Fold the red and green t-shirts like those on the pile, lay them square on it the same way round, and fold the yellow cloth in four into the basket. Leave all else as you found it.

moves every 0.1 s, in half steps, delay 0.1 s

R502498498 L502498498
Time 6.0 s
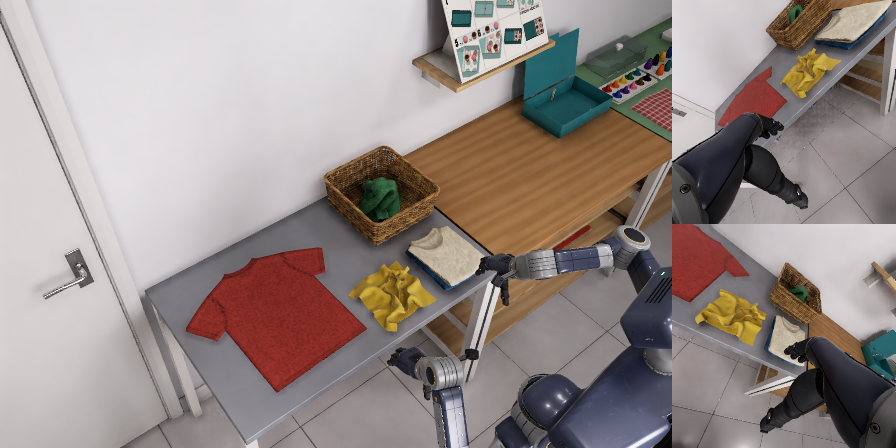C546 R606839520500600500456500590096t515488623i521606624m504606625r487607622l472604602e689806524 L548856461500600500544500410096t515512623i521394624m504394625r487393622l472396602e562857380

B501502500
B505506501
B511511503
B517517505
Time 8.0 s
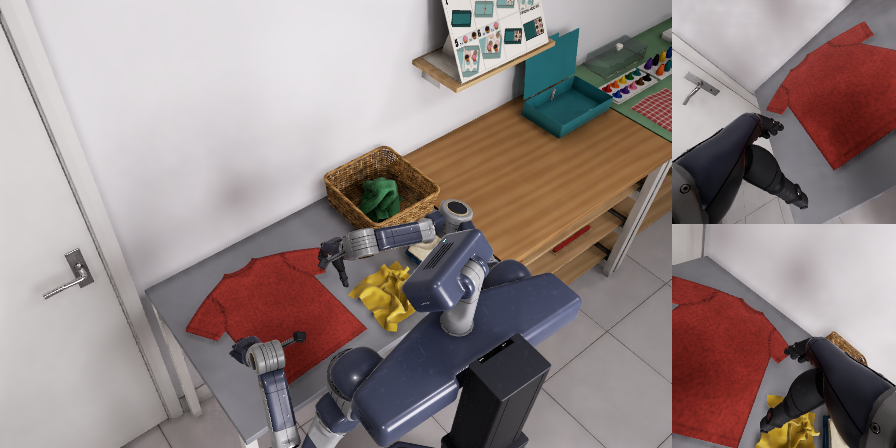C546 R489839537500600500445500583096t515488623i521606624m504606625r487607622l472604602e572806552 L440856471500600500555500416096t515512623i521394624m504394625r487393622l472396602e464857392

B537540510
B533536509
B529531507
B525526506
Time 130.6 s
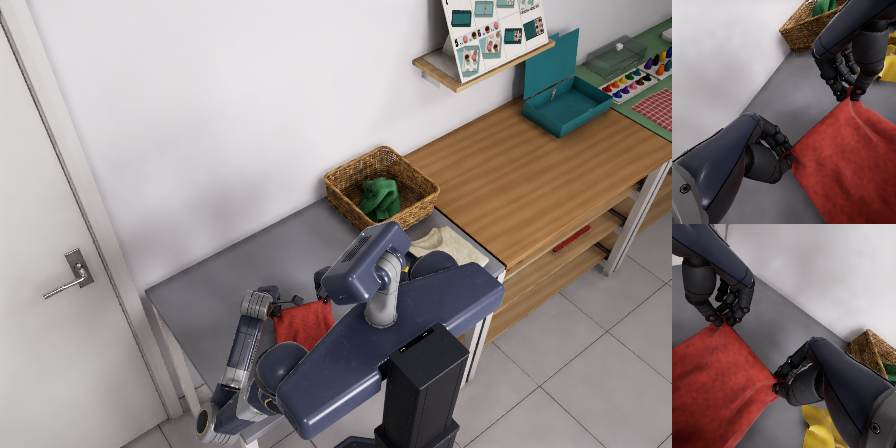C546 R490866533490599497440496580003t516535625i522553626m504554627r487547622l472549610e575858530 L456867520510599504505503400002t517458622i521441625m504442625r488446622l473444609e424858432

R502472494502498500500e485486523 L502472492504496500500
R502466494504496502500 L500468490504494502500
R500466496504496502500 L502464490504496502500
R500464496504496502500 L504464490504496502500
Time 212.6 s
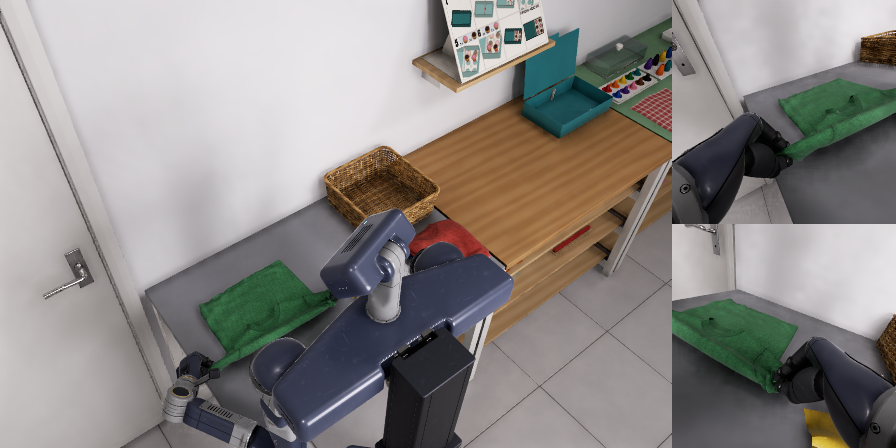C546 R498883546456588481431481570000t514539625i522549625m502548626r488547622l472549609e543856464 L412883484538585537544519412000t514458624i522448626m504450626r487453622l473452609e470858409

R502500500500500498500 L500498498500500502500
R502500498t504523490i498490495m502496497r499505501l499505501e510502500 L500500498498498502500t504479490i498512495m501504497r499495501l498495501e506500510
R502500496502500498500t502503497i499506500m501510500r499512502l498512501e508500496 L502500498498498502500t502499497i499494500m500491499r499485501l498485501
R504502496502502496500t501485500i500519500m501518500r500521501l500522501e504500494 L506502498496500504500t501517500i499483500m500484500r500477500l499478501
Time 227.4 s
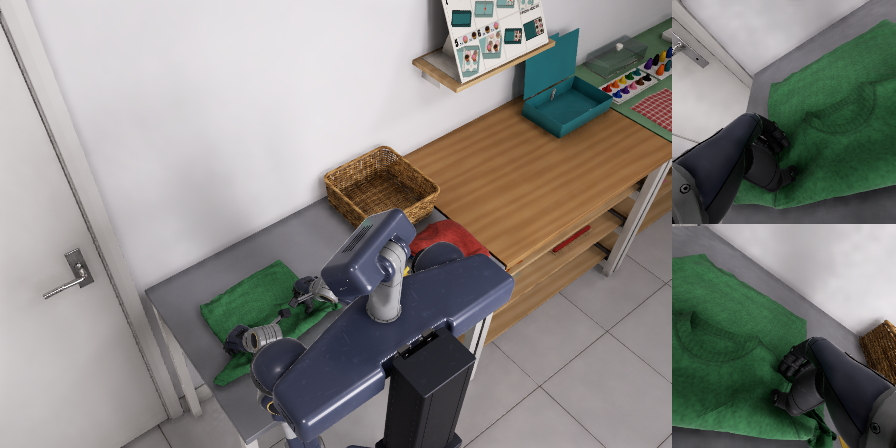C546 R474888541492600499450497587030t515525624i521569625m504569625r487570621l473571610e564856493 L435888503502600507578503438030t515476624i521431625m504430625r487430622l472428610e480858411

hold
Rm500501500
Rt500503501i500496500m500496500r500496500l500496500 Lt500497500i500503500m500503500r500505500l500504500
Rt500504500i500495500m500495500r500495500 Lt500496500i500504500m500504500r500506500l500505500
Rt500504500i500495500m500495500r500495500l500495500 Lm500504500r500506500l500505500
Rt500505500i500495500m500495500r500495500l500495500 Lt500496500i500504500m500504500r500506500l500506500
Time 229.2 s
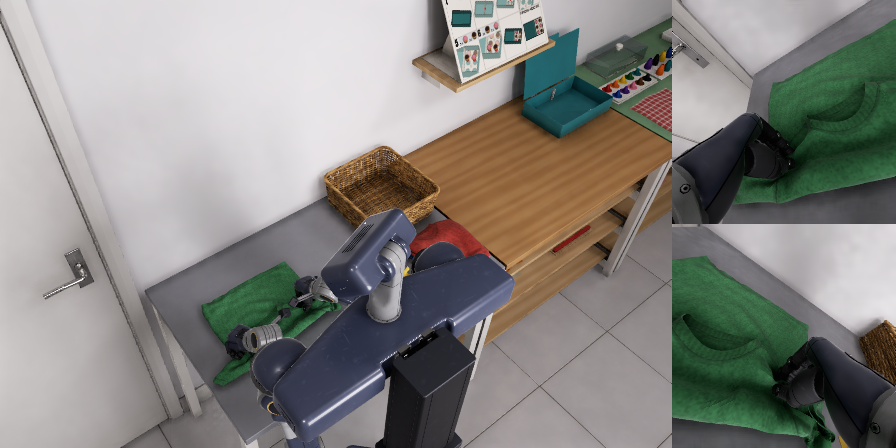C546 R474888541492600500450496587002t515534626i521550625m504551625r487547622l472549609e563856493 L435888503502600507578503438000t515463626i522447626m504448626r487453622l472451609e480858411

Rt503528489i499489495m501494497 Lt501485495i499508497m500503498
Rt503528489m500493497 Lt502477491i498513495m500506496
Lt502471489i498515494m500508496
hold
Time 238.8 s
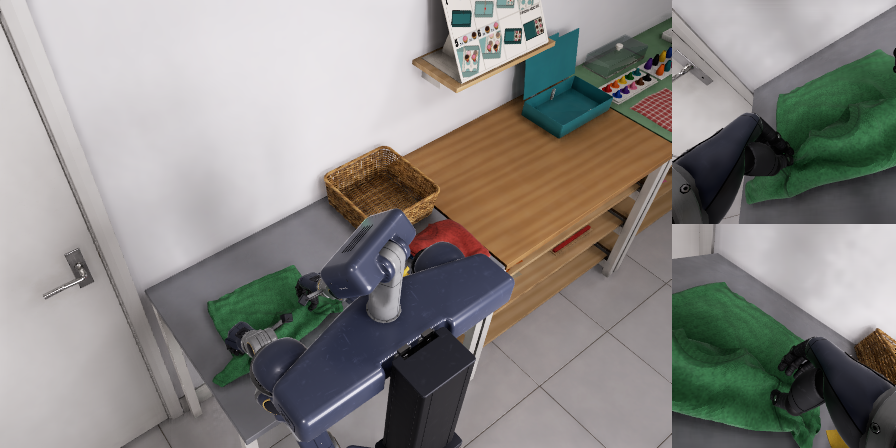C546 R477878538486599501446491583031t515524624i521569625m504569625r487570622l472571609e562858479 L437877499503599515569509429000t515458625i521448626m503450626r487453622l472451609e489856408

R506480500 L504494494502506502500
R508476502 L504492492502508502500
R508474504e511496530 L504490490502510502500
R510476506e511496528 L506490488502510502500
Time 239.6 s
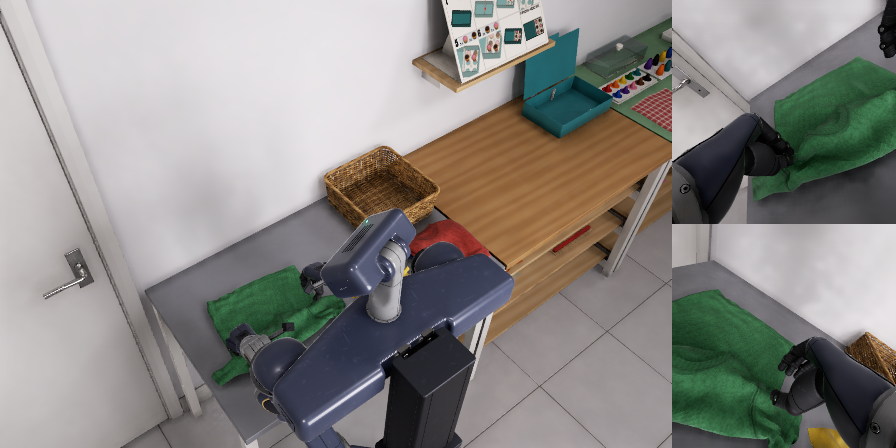C546 R482869541486599500443491582030t515524624i521569625m504569625r487570622l472571609e566857488 L439874495502598518557513419000t515458625i521448626m503450626r487453622l472451609e497853407

R524486509500486496500e508498508 L511492482504512502500
R526488507500484496500e512498506 L509492482504512502500
R526490507500484496500 L509492482504512502500
R522492505500484496500 L509492482502510502500
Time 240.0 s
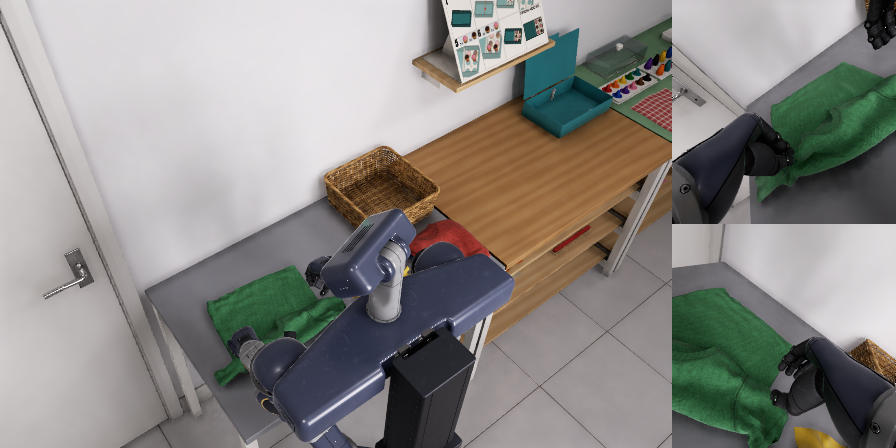C546 R486867543488599499435493575030t515524624i521569625m504569625r487570622l472571609e568856489 L441872492502598520550516415000t515458625i521448626m503450626r487453622l472451609e501851405

R520496505500486496500 L507494484502508500500e504496488
R516498503500490498500 L504496488502506500500e496500488
R510498500500494498500 Le494502490
L502500496500502500500
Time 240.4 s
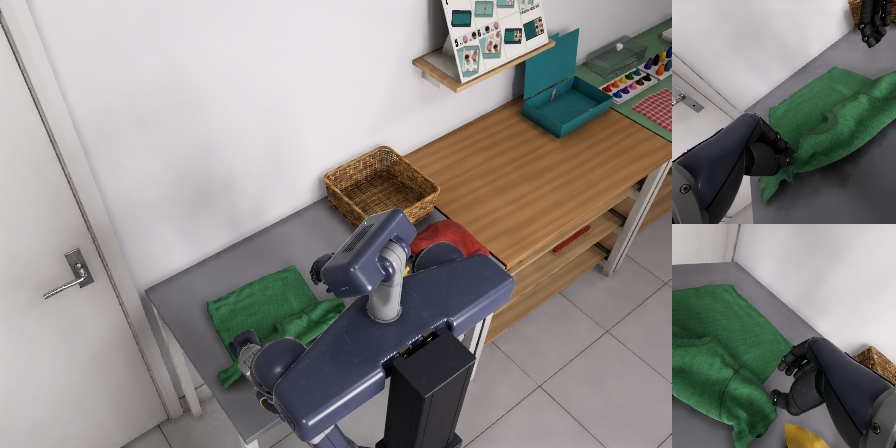C546 R490866544491600498429495570030t515524624i521569625m504569625r487570622l472571609e570856490 L442872490503598521546517413000t514458625i521448626m503450626r487453622l472451609e502851402

hold
hold
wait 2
R498498496t500494500i500506500m500506500r500506500l500506500
R494498494
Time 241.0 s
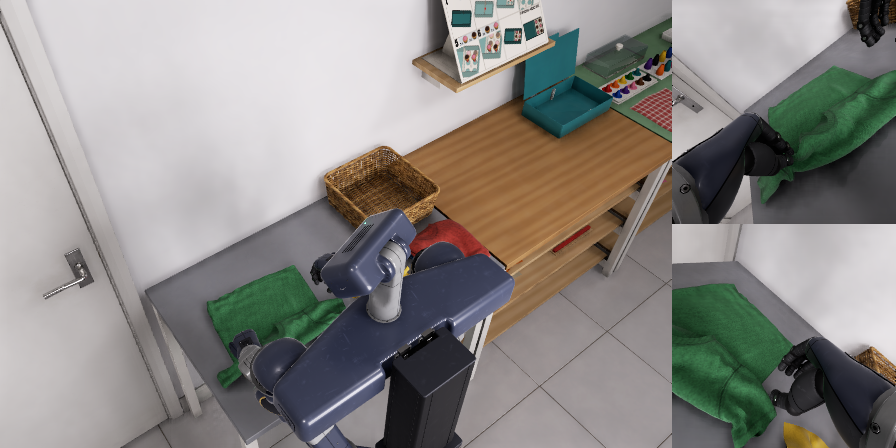C546 R490866543491600498429495570037t515521624i521573625m504573625r487573622l472575609e570856490 L442872489503598521545517413000t514458625i521448626m503450626r487453622l472451609e501851402

R490500490500502500500
R487502485500504500500
R481502481500504498500
R475502477500506498500
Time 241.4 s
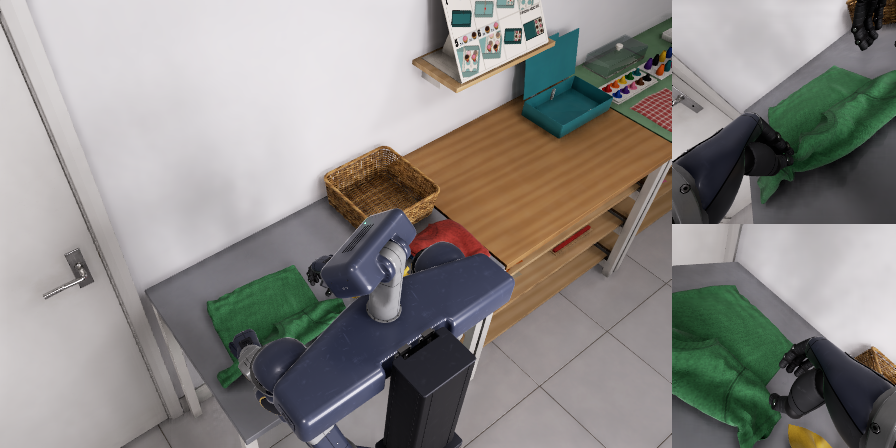C546 R487866541491600498430495571042t515518624i521575625m504575625r487576622l472577609e569856491 L442872489503598521545517413000t514458625i521448626m503450626r487453622l472451609e501851402

R473506477500506500500
R475508477500506500500
R475510475500506500500
R477514475500504500500
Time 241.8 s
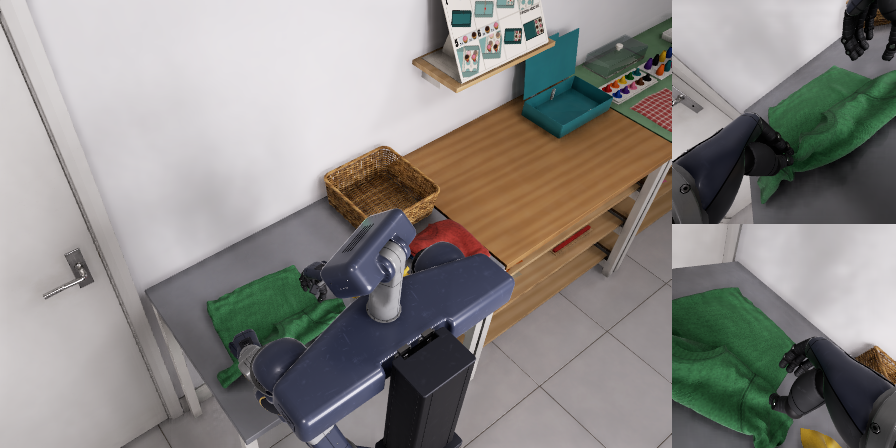C546 R481868536492600499434496575042t515518624i521575625m504575625r487576622l472577609e566856492 L442872490503598521545517413000t514458625i521448626m503450626r487453622l472451609e501851402

R477516477500504500500
R477516479500504498500
R479518479
R481520481500502500500
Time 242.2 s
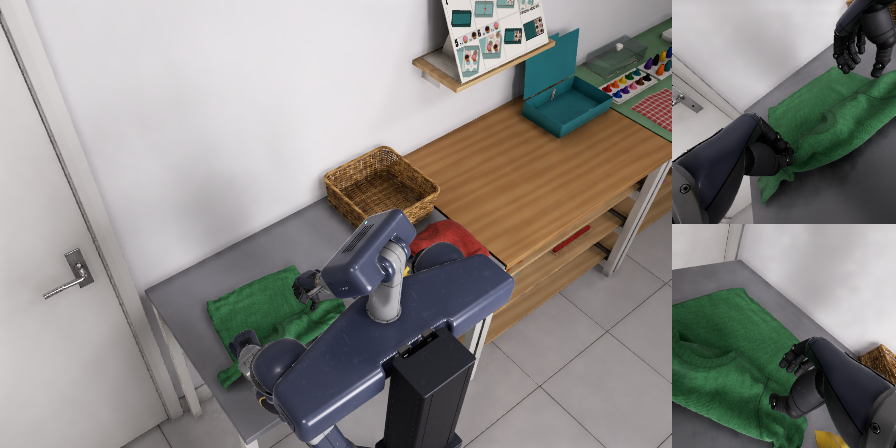C546 R476872532493600499435496576042t515518624i521575625m504575625r487576622l472577609e564856493 L442872489503598521545517413000t514458625i521448626m503450626r487453622l472451609e501851402

R483522481
R485524481e498502494
R487528483
R490530490
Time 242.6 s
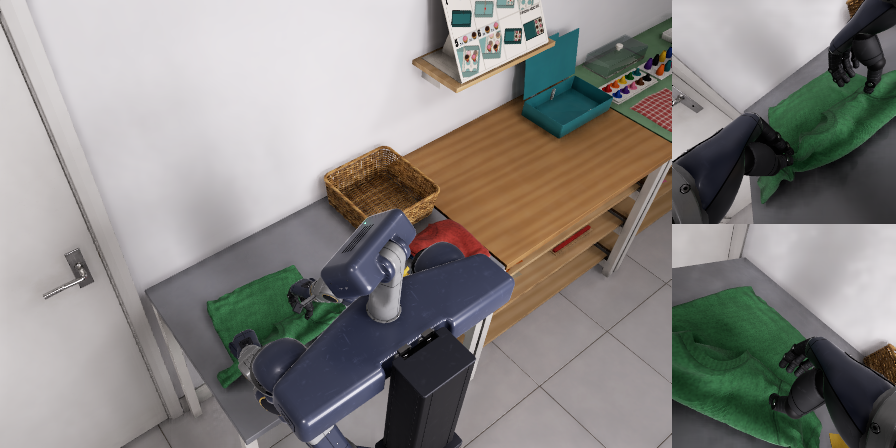C546 R472879528493600498436496577042t515518624i521575625m504575625r487576622l472577609e564857491 L442872489503598521545517413000t514458625i521448626m503450626r487453622l472451609e501851402

R496532494
R498532496
R500528498
R502522498
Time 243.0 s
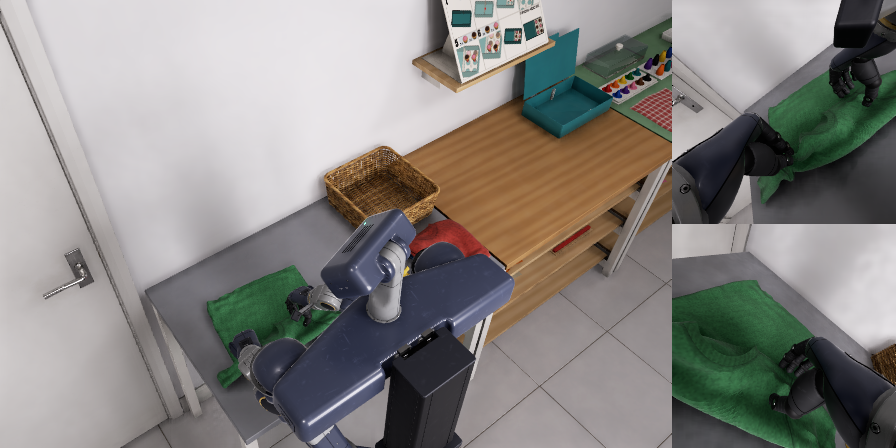C546 R471885527493600499436496577042t515518624i521575625m504575625r487576622l472577609e563858484 L442872489503598521545517413000t514458625i521448626m503450626r487453622l472451609e501851402

R502516498
R500508500
hold
R502500498
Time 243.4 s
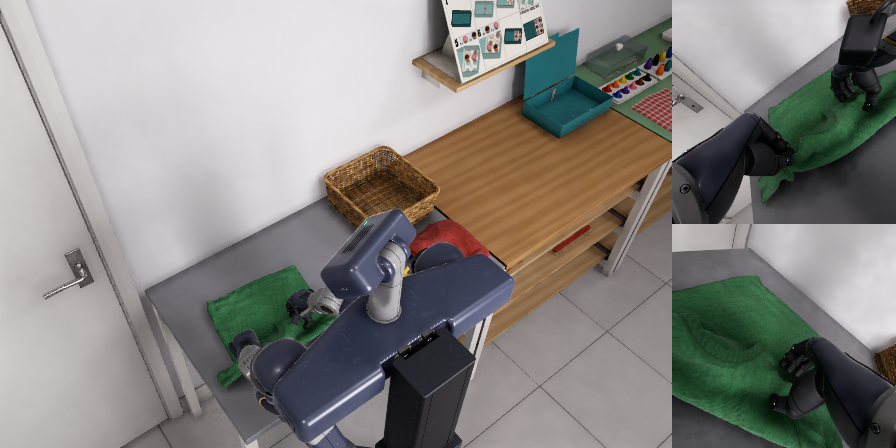C546 R471887528493600499436496577042t515518624i521575625m504575625r487576622l472577609e563858481 L442872489503598521545517413000t514458625i521448626m503450626r487453622l472451609e501851402

R502500498
hold
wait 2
Rt500505500i500496500m500496500r500495500l500495500
Rt500506500i500495500
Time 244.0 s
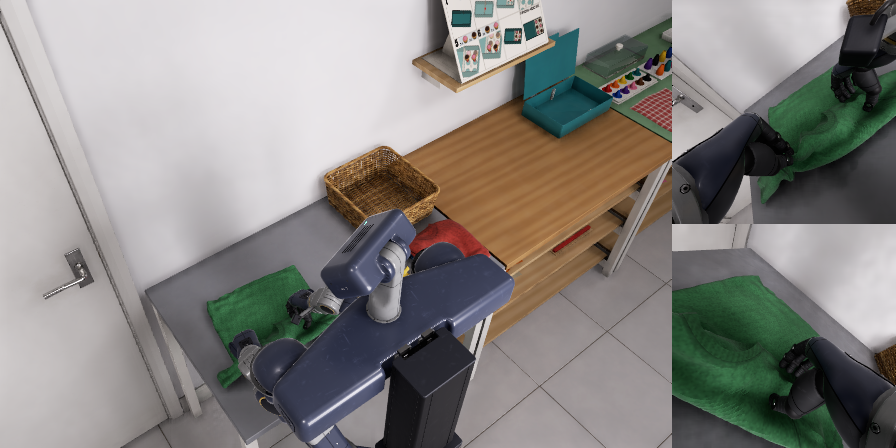C546 R471887528493600499436496577042t515518624i521575625m504575625r487576622l472577609e563858480 L442872489503598521545517413000t514458625i521448626m503450626r487453622l472451609e501851402

Rt500506500i500495500m500495500r500495500l501495500
Rt500504500i500495500m500495500r500495500l501495500
Rt500504500i500495500r500495500l500495500
Rt500504500i500495500m500495500r500494500l500495500
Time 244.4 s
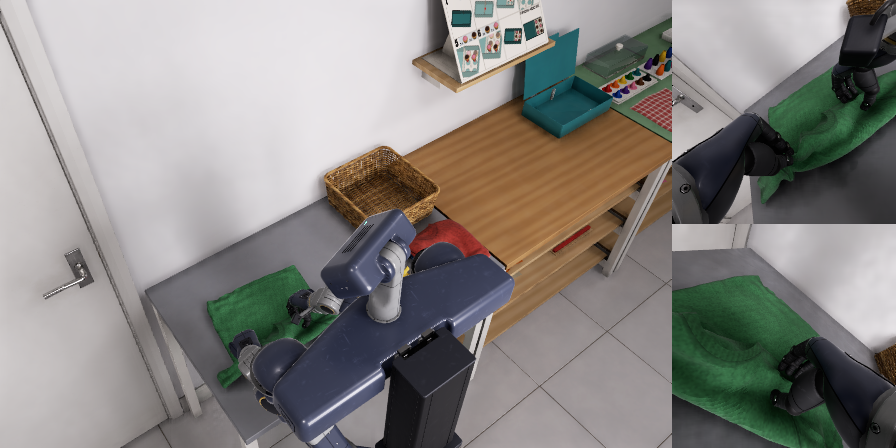C546 R471887528493600499436496577029t515525624i521568625m504569625r487568622l473570609e563858480 L442872489503598521545517413000t514458625i521448626m503450626r487453622l472451609e501851402

Rt500504500i500495500m500495500r500495500l500495500
Rt500504500i500495500m500495500r500494500l500495500
Rt500504500i500495500m500495500r500494500l500495500
Rt500504500i500495500m500495500r500494500l500495500
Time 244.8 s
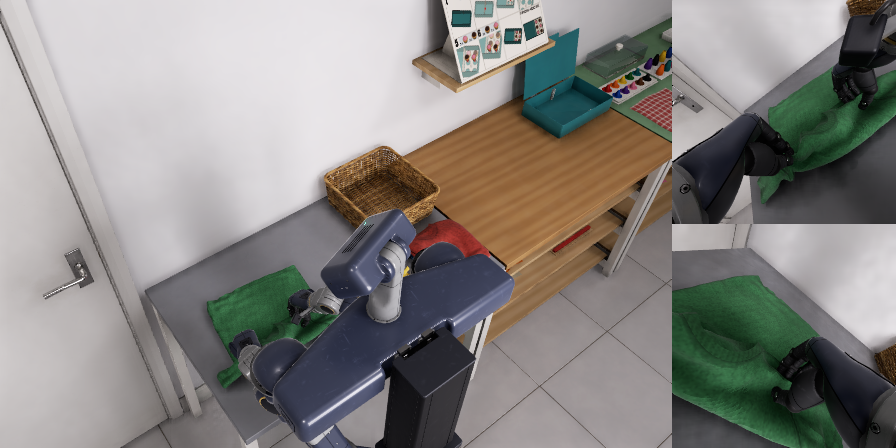C546 R471887528493600499436496577016t515530624i521561626m504562625r487560622l472562609e563858480 L442872489503598521545517413000t514458625i521448626m503450626r487453622l472451609e501851402

Rt500505500i500494500m500495500r500494500l500495500
Rt500505500i500494500m500495500r500494500l500495500
Rt500505500i500494500m500495500r500494500l500495500
Rt500505500i500494500m500495500r500494500l500495500
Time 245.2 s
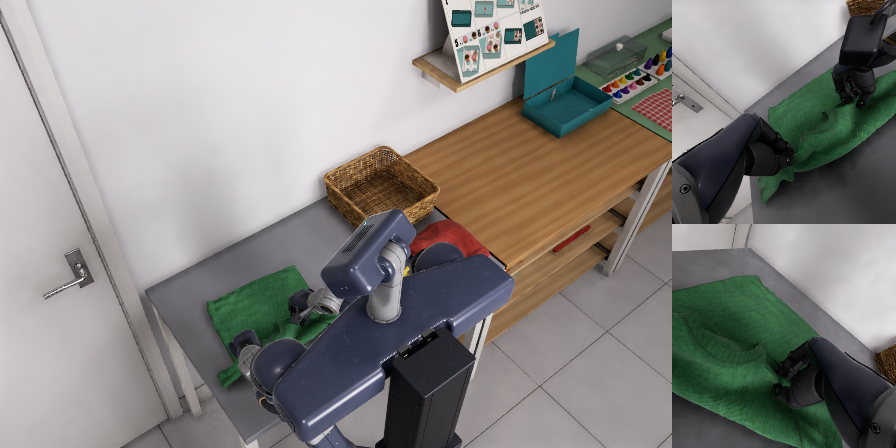C546 R471887528493600499436496577006t515535625i521555626m504557625r487554622l472557609e563858480 L442872489503598521545517413000t514458625i521448626m503450626r487453622l472451609e501851402

Rt500506500i500493499m500495500r500494499l500495500
Rt500507500i500493498m500495500l500495500
Rt500509499m500494499
Rt500507498i500496499m500498499
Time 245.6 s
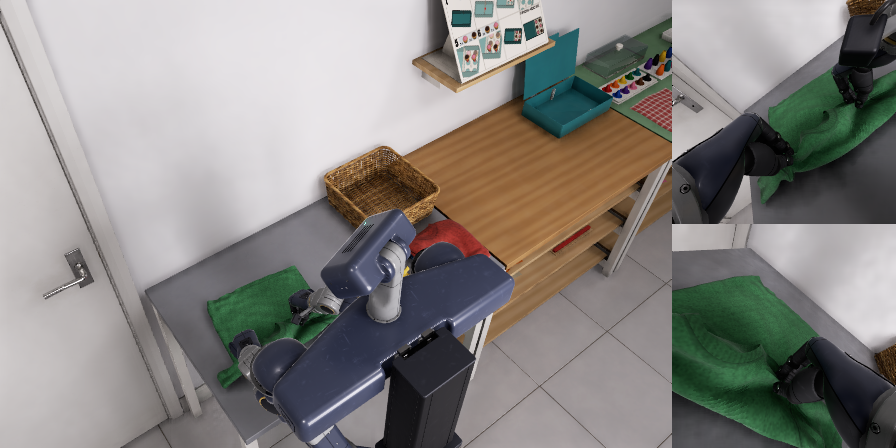C546 R471887528493600499436496577000t515536626i521551626m504552626r487547621l472550609e563858480 L442872489503598521545517413000t514458625i521448626m503450626r487453622l472451609e501851402

Rt501516495i499492497m500496498
Rt502524491i498488495m500494497
Rt503528489i498485494m501492496
hold
hold
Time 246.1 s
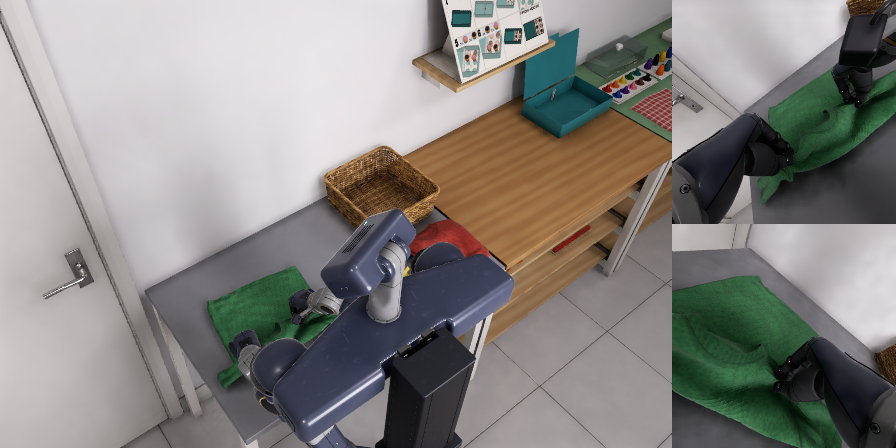C546 R471887528493600499436496577000t515538626i526549625m505551626r487547621l472549609e563858480 L442872489503598521545517413000t514458625i521448626m503450626r487453622l472451609e501851402

Rm500493496
Ri493489495
hold
Ri495488494
Ri498486494
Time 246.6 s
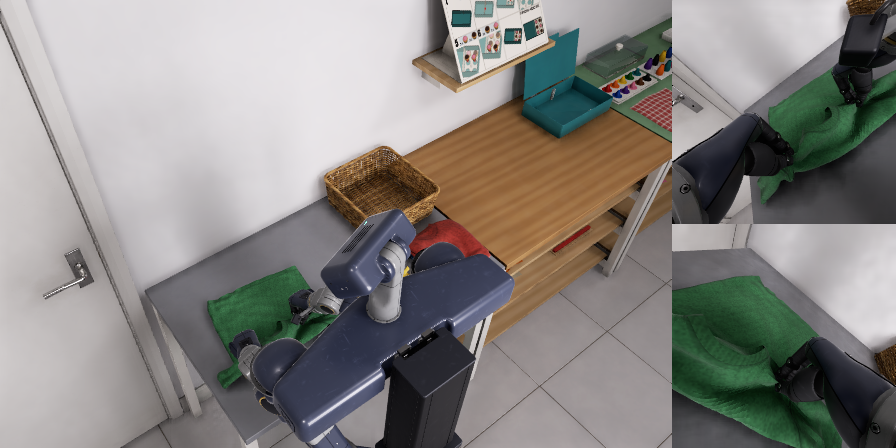C546 R471887527493600499436496577000t512539625i522550626m504552626r487547621l472549609e563858480 L442872489503598521545517413000t514458625i521448626m503450626r487453622l472451609e501851402

hold
Ri493488495
hold
hold
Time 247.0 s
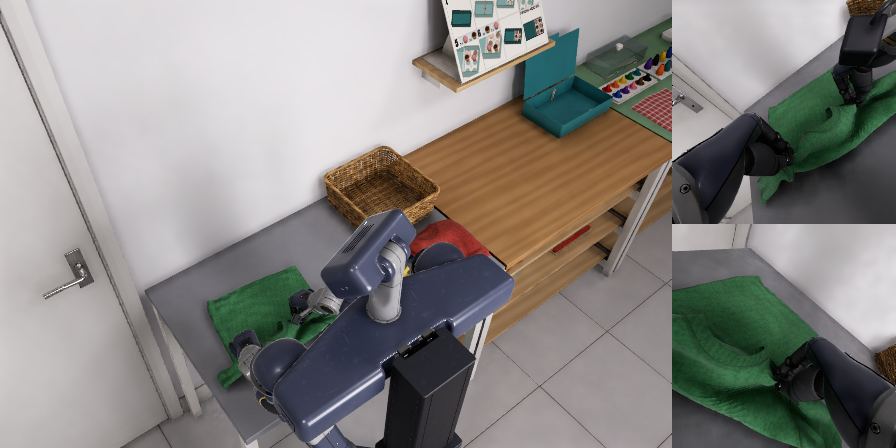C546 R471887527493600499436496577000t511540625i521549625m504553626r487547621l472549609e563858480 L442872489503598521545517413000t514458625i521448626m503450626r487453622l472451609e501851402

Rt507525490i500486494
hold
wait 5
R502498498
R502494498500500502500
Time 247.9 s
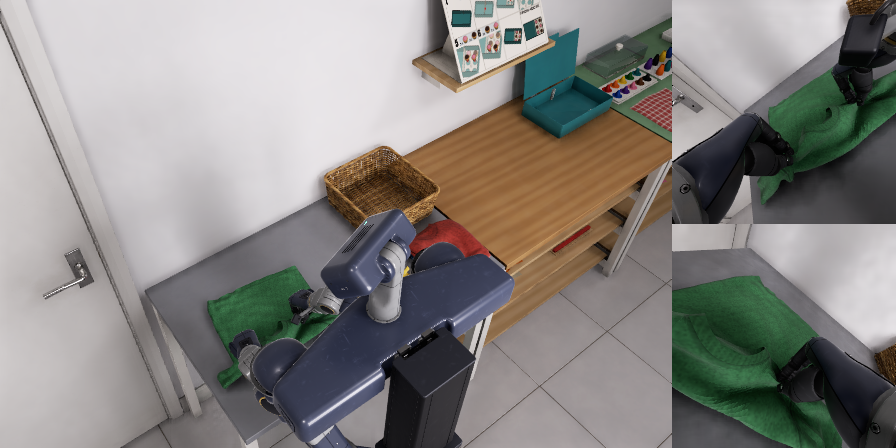C546 R471887527493600499436496577000t509539625i517550625m504554627r487547621l472549609e562858480 L442872489503598521545517413000t514458625i521448626m503450626r487453622l472451609e501851402

R502490496
R504484494500498502500
R504480492502496504500
R506480492502498504500
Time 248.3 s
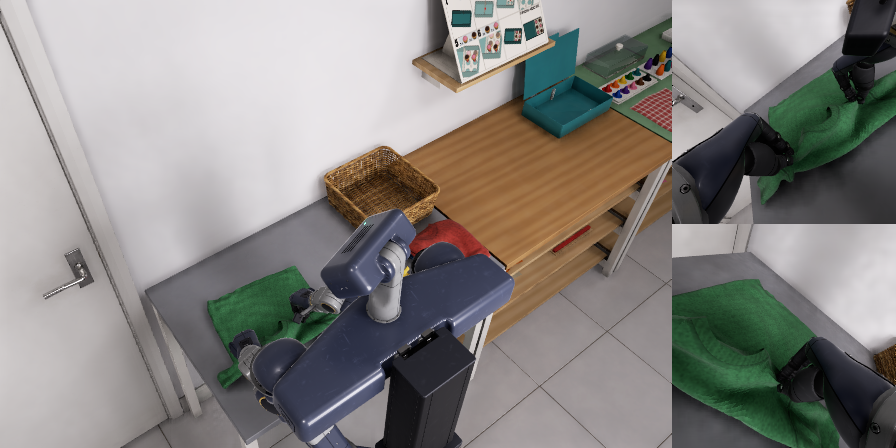C546 R472884526490599498435495576000t509539625i517550625m504554627r487547621l472549609e560858472 L442872490503598521545517413000t514458625i521448626m503450626r487453622l472451609e501851402

R506478492502498504500
R506480494502498504500
R506482494500498504500
R504484494500498504500
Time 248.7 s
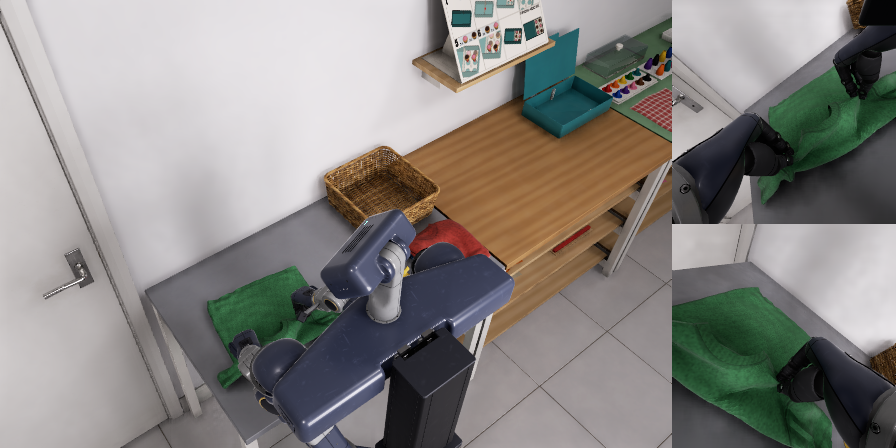C546 R473880525488599499434493575000t509539625i517550625m504554627r487547621l472549609e557857464 L442872489503598521545517413000t514458625i521448626m503450626r487453622l472451609e501851402

R502488496
R502492496
hold
hold
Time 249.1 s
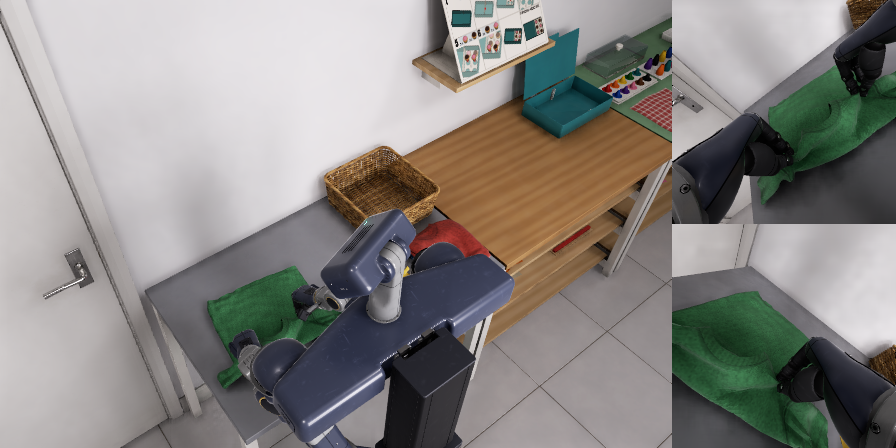C546 R473878525487599499434492575000t509539625i517550625m504554627r487547621l472549609e557857463 L442872489503598521545517413000t514458625i521448626m503450626r487453622l472451609e501851402

hold
hold
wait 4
R502492500502498502500 L500496502500498500500
R502482502502494502500 L496490506500494500500
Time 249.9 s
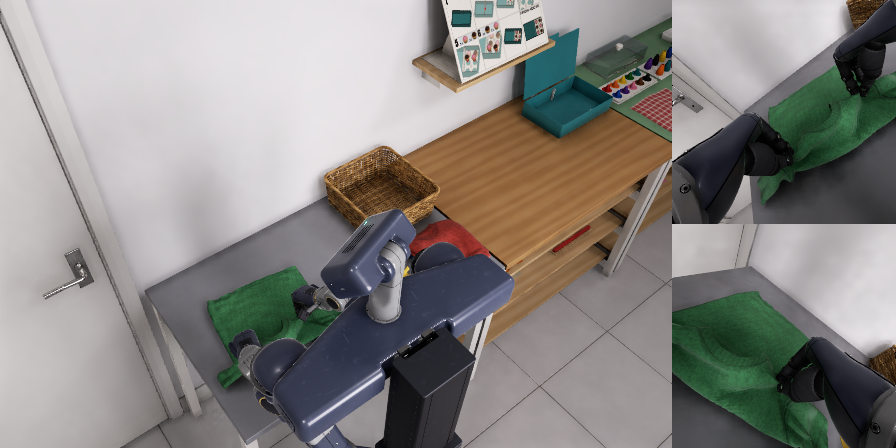C546 R473878525486599500434491574000t509539625i517550625m504554627r487547621l472549609e557857463 L442871490503598521546517413000t514458625i521448626m503450626r487453622l472451609e501851402

R502468504504488504500 L494482512500492502500
R504454508506486506500 L491474518502490502500
R506442508508486508500 L489464522502488502500
R508436508510486510500 L489456522502490504500
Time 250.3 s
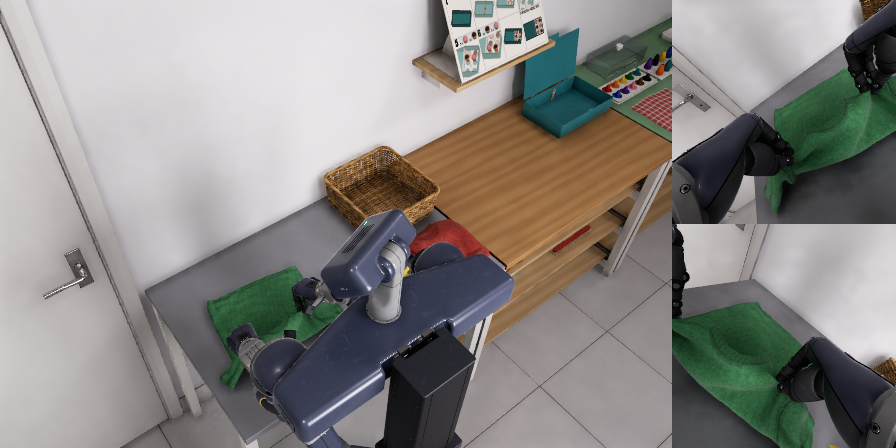C546 R474867527481598503427484566000t509539625i517550625m504554627r487547621l472549609e559858470 L440865494500598522553519417000t515458625i521448626m503450626r487453622l472451609e495854405

R508432506510492510500 L493448520504494506500
R508432502510498510500 L497444516506498506500
R508432500510502510500 L500440512510502506500
R510434498510504510500 L500438510512504506500
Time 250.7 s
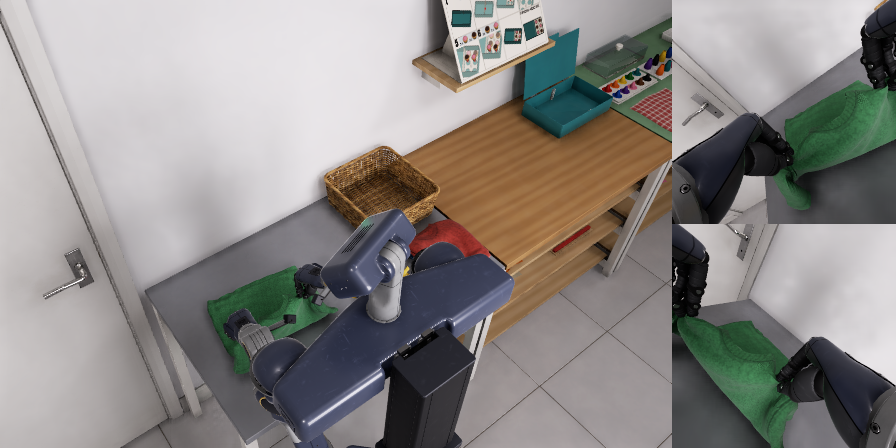C546 R475854528474596509427475563000t509539625i517550625m504554627r487547621l472549609e562858478 L438854498495596526553524419000t515458625i521448626m503450626r487453622l472451609e484857408

R510442498508506510500 L502442506512506506500
R508454498506508508500 L504450502512508506500
R506468496506506506500 L502462500508508504500
R506480496504504504500 L502476500506504502500
